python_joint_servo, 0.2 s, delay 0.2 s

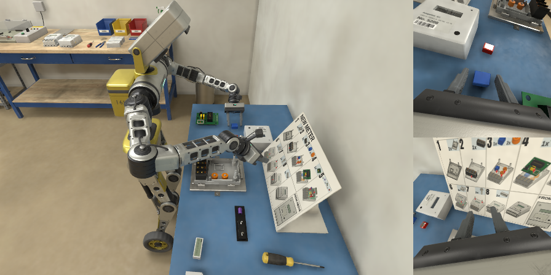R joints 96 77 -102 108 -98 34 10, 535 -313 1062, 70 32 -64, 42 -91 0, 38. L joints 42 44 -54 87 103 -63 113, 466 114 906, 2 -76 -65, -100 -3 0, 60. Torso joints 467. Base. Camera 333 -1019 1737, -2 77 -64, 100 2 0
right.servo_j([1.680, 1.352, -1.778, 1.886, -1.714, 0.602, 0.177])
right.gripper.move(0.038)
left.servo_j([0.740, 0.762, -0.935, 1.521, 1.791, -1.092, 1.968])
left.gripper.move(0.060)
torso.move(0.467)
base.move(0.000, 0.000, 0.000)

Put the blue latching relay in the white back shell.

left.servo_j([0.739, 0.762, -0.935, 1.523, 1.790, -1.091, 1.970])
left.gripper.move(0.025)
